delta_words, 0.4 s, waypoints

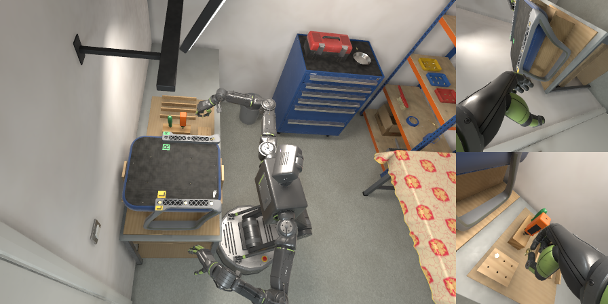R 34 1521 1212, 1 100 1, -99 1 -10, 0, tips 17 35 106, 19 55 107, 6 44 67, -10 41 59, -21 41 54. L 40 1381 266, -58 81 -9, 14 -1 -99, 73, tips 15 -3 125, 21 -91 126, 4 -91 125, -13 -91 122, -27 -92 108. Base. Camera 2486, 11 84 53, 99 -13 0

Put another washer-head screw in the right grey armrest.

R left 34 up 103 near 39 ccw 3t500503499i500497499m500500500r500500500l500500500 L right 0 tipaway 0 close 1t500501500i500500500m500500500r500501500l500500500 B500500500
